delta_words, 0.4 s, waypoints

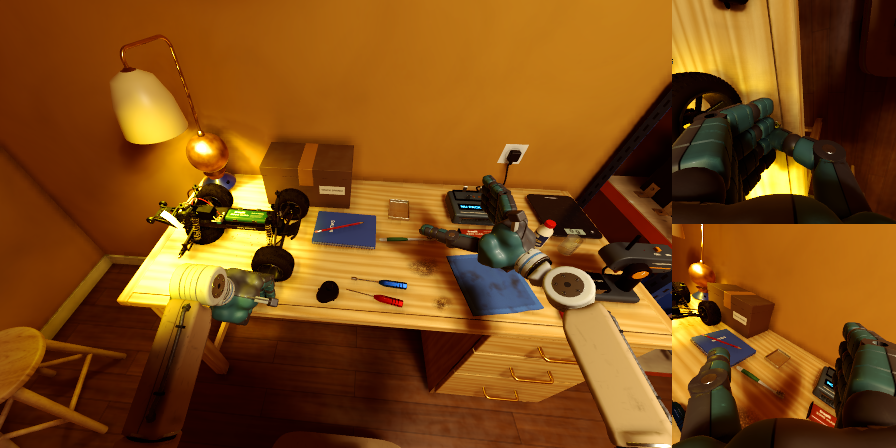R 312 472 501, -40 13 91, 86 -27 42, 156, tips 0 -96 181, 43 93 184, 14 93 184, -14 93 184, -43 93 184. L -227 675 369, 7 92 37, -17 38 -91, 0, tips 0 -7 169, 43 -25 184, 14 -25 184, -14 -25 184, -43 -25 184. Camera 695, 0 71 70, 100 0 0

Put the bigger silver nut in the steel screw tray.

R right 0 tipaway 0 L up 3 open 1t500499499i500501499m500500499r500501499l500501499
